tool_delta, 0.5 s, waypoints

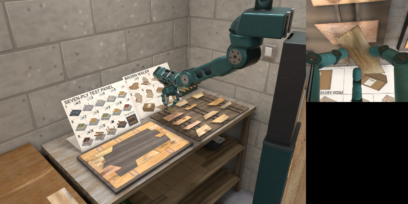R 75 770 1525, -8 99 12, -98 -6 -17, 47, tips 0 -29 151, 31 18 152, -26 15 152. Base. Camera 867, -1 44 90, 100 3 0

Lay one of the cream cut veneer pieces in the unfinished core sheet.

R585660485482495567485t500501500i493497498m504498499 B500500500
